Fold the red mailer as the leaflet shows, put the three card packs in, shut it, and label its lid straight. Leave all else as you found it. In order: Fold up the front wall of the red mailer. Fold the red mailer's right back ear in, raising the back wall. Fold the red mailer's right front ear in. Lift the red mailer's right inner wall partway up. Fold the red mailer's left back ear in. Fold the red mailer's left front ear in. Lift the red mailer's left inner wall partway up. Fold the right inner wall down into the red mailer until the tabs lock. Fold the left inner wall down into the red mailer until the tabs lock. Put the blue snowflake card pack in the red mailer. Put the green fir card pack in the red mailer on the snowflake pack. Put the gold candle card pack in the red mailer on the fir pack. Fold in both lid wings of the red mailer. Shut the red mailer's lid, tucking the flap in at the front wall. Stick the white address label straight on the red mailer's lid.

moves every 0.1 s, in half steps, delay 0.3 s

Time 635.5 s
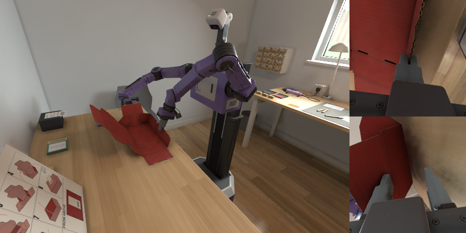C527 R435634506546533418483594529054e468583601 L483633464468594492581531549003e552525432

hold
hold
R507482488508500503500e501490506 L498506503501500496500
R511466478514500508500 L492508504498500486500
R515464471522500511500 L484508501503500467500
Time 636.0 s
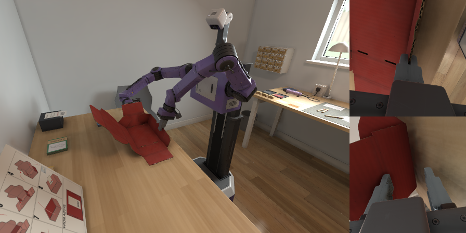C527 R437634501546534418483594529054e468583599 L483633463468595492581531549002e552525432

R515476471525500514500 L482508497509502449500
R519484464530500517500 L482506497511504448500
R524482455534500518500 L487504498515504461500
R531480446540500523500 L496504499
R533482443545500527503
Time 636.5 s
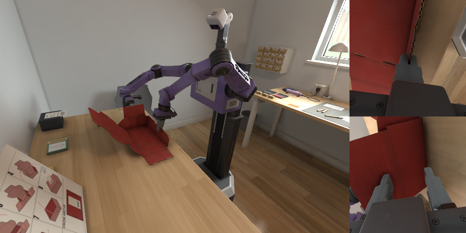C527 R440629497544546423477589540054e467578600 L481634463486599494585515550003e548530431

R530492450553500530500e487426435
R523502462556500532500
R512508477544500525500
R501506496524500515488
R474496541500500500500
